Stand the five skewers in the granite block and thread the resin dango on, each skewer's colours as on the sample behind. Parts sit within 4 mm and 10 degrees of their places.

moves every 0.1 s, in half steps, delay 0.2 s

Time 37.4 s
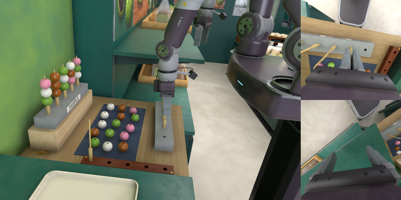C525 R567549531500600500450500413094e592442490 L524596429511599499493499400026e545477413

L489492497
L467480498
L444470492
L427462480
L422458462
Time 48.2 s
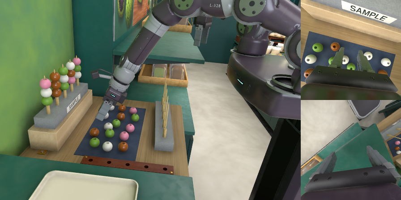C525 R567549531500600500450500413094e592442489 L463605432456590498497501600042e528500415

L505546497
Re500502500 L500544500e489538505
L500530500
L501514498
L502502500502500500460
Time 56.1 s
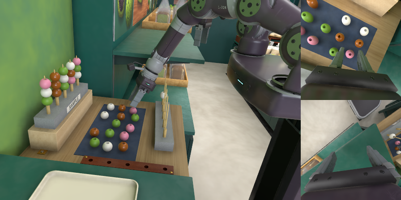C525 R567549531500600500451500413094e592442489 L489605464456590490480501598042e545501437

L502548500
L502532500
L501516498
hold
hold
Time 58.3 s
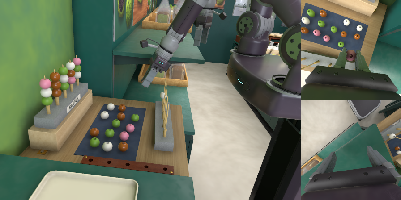C525 R567549531500600500450500413094e592442489 L502580463456590497494501600029e556475431

L576484489500506498500
L547506492500504498500
L519520495500502498500
L503516497
hold
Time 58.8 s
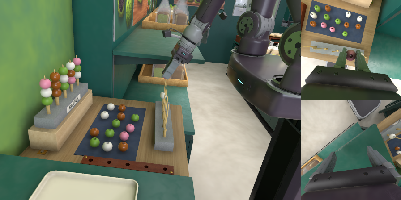C525 R567549531500600500450500413094e592442489 L521572461455589499501501600029e568465427

L501498498
hold
hold
hold
L500508498
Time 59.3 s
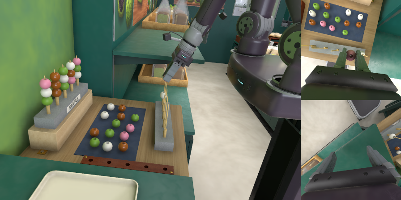C525 R567549531500600500450500413094e592442489 L521574461456590499501501600029e568465427

L500520500
L500526500
L501532498
L501550498
L501568498
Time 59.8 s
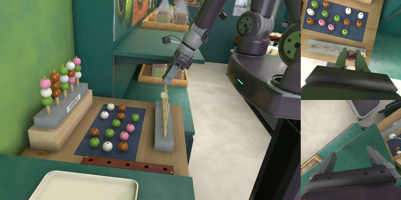C525 R567549531500600500450500413094e592442489 L521578461456590499501501600029e566469430

L500574498
L501572498
L501552498
L501530498
L501512498
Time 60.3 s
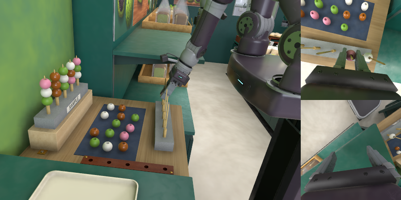C525 R567549531500600500450500413094e592442489 L521595461456590499501501600029e563482435

hold
hold
L501498498500500500513
hold
hold
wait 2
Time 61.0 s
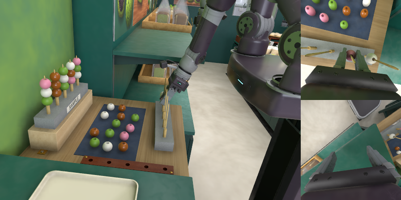C525 R567549531500600500450500413094e592442489 L521599461456590500501501600029e563485435

hold
L498496499
L479482499
L455464495
L432454486
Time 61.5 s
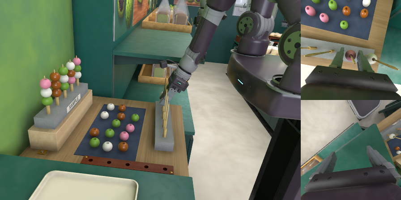C525 R567549531500600500450500413094e592442489 L520599461456590499501501600042e562484435

L415454474500498500500
L408462462
L408476449500498502500
L413494442500498502500
L416508437
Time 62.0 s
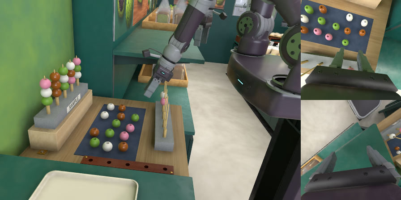C525 R567549531500600500450500413094e592442489 L501589456456590499500501600042e553479429

L421528436500498502500
L431544439500496502500
L454558456
L475562473
L491550488
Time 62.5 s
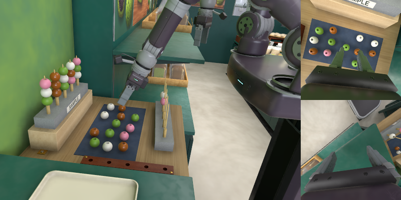C525 R567549531500600500450500413094e592442489 L478596438456590498498501600042e536488418

L499530496
L502514500
hold
hold
hold
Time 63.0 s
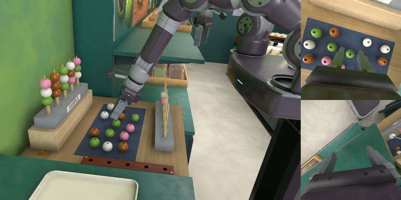C525 R567549531500600500450500413094e592442489 L475606436456590498498501600042e534496418

L504526499
L504552499
L502550500
L501532498
L503514497
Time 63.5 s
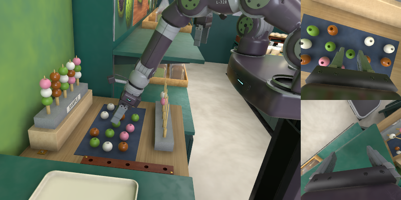C525 R567549531500600500450500413094e592442489 L475611436456590498498501600042e533501419

hold
hold
L502498500500500500460
L500500500500500500460
L501500498500500500462
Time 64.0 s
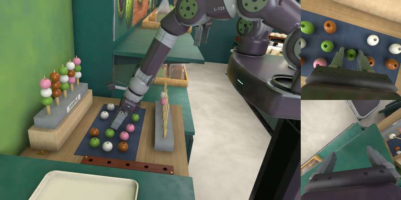C525 R567549531500600500450500413094e592442489 L476616436456590498498501600042e533505419

hold
hold
hold
L503472497
L508440498
L517416502
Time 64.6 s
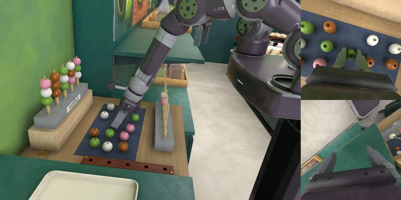C525 R567549531500600500450500413094e592442489 L476615436456590498498501600031e533505419

L528406503500502500500
L541406506
L553410507
L565418510
L571426511500502498500
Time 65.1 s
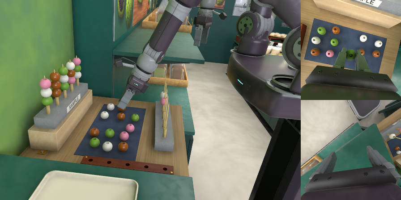C525 R567549531500600500450500413094e592442489 L483593437455589499499501600031e539485418

L577434511
L584440513
L588448514
L592458513500502500500
L590478512
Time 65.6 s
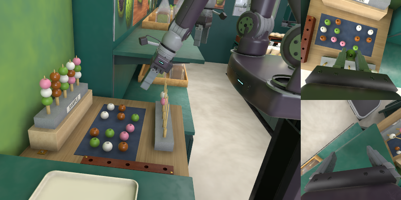C525 R567549531500600500451500413094e592442489 L505573442455589499500501600031e559463416

L577498511
L548512508
L519520503
L504516499
hold
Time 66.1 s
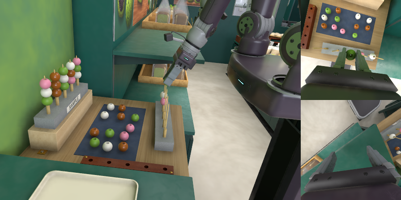C525 R567549531500600500451500413094e592442489 L521572445455589499501501600031e569460417

hold
hold
L502508500
L500518500
L500526498
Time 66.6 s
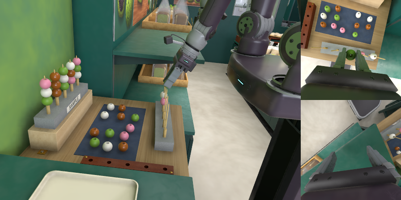C525 R567549531500600500451500413094e592442489 L521574445455589500501501600031e568462418

L500534498
L501550498
L501566498
L501574498
L501570498
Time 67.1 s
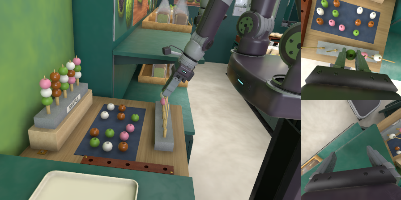C525 R567549531500600500450500413094e592442489 L521585445455589499501501600031e566469421

L501550498
L501530498
L501514498
hold
hold
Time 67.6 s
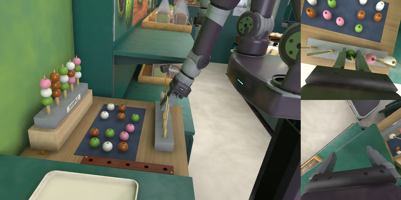C525 R567549531500600500450500413094e592442489 L521599445455589500501501600031e563484424

L502498500500500500511
hold
hold
hold
L497494497
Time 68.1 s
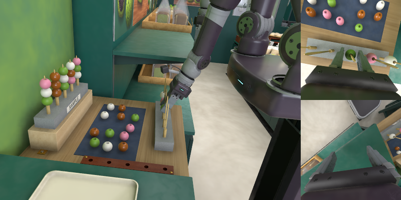C525 R567549531500600500450500413094e592442489 L521599445455589500501501600042e563483424

L481476499
L459456502
L431454505500498502500
L407464509499498504500
L396480512500498506500
L392496513500498506500
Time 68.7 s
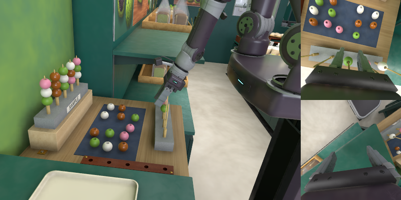C525 R567549531500600500450500413094e592442489 L509591446454589500500501600042e556478423

L394516515500498506500
L405536514501498506500
L430552510501498506500
L458560505
L482550503
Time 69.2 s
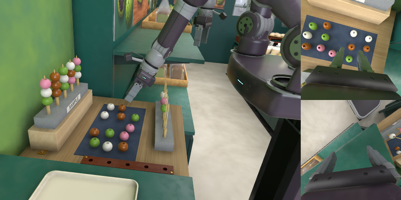C525 R567549531500600500450500413094e592442489 L482595450451587498498501600042e541491426

L498532500501500504500
L504514499
hold
hold
hold
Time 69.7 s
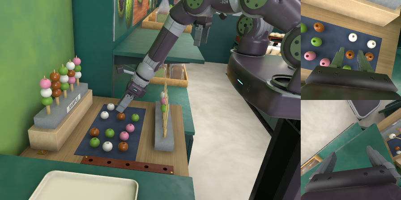C525 R567549531500600500450500413094e592442489 L478605450449586498498501600042e539499427

L500526498
L501552498
L501550498
L502534500
L502516500
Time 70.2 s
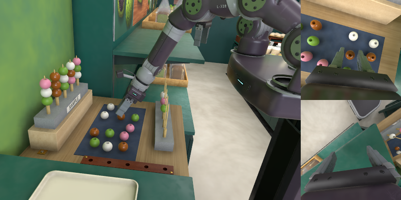C525 R567549531500600500450500413094e592442489 L478612450449586498498501600042e538507427

hold
L503498497
L503498497500500500460
L501498498500500500460
L500498498500500500470
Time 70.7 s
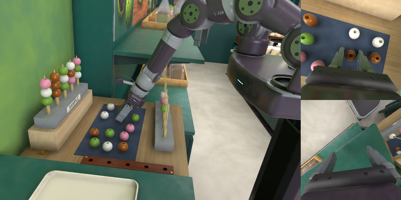C525 R567549531500600500450500413094e592442489 L478616451449586498498501600042e538509428

hold
hold
hold
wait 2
L503470497
L507438496
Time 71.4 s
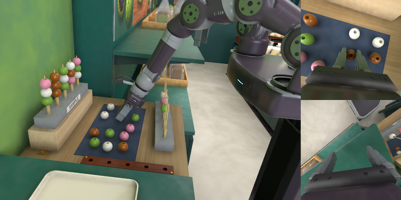C525 R567549531500600500450500413094e592442489 L478616451449586498498501600030e538509428

L518416491
L529406484
L540406477
L549412473500502498500
L560420468
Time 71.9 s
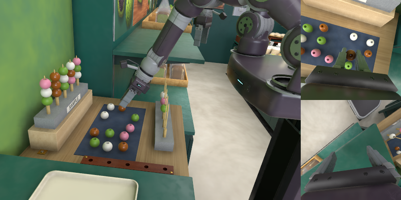C525 R567549531500600500450500413094e592442489 L483594448449586499498501600030e544488424

L567426462
L574434460498502499500
L578442457
L581450454e559442464
L585460453e560448462
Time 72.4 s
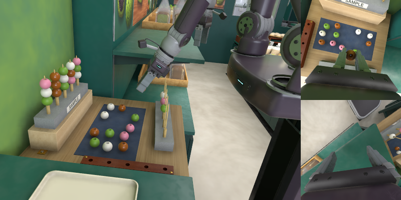C525 R567549531500600500450500413094e592442489 L501575439449586500501501600030e559467414

L584480456500500498500e552464468
L574498460
L545514474
L517522487
L503516497
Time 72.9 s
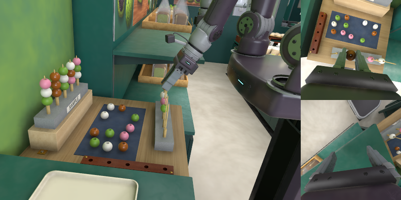C525 R567549531500600500450500413094e592442489 L520571429449586500501501600030e571460407

L500504500500502500500
hold
hold
hold
hold
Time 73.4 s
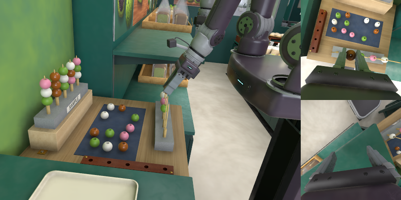C525 R567549531500600500450500413094e592442489 L520573429450586500501501600030e571461407

L501510498
L503520497
L502526500
L502532500
L501548498
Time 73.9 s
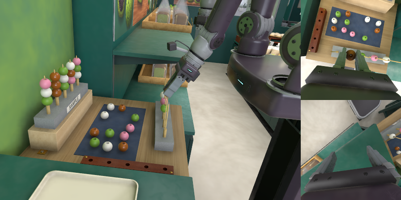C525 R567549531500600500450500413094e592442489 L521576429450586500501501600030e570463408

L500566498
L500574498
L501570498
L504552499
L502530500
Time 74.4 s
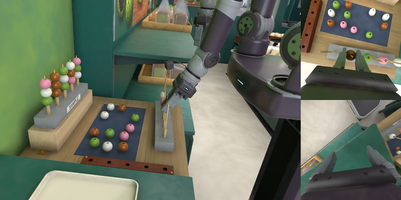C525 R567549531500600500450500413094e592442489 L521595429450586499501502600030e566480412

L501512498
hold
hold
L500500498500500500512
hold
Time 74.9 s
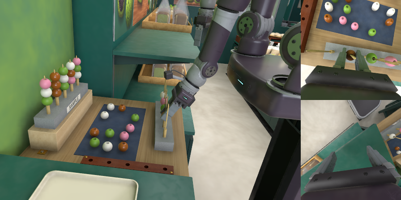C525 R567549531500600500450500413094e592442489 L521599429450586500501501600030e566484413

hold
L502498500
L500494498
L485476498
L466456496
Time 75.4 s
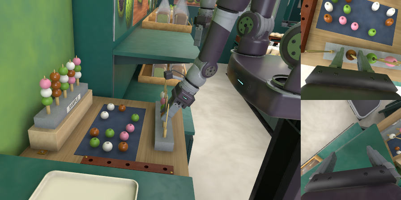C525 R567549531500600500450500413094e592442489 L521599429450586500501501600042e566483413

L442452490501498498500
L422458485501498496500
L408474478499496496500
L403492477500496498500
L403508475501498498500
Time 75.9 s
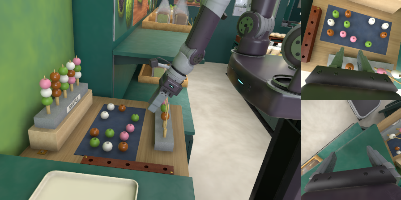C525 R567549531500600500450500413094e592442489 L503589426452588499500501600042e556476409

L405518475501498498500
L409532476500498498500
L418544478500498498500
L438550483
L462550489500500500500
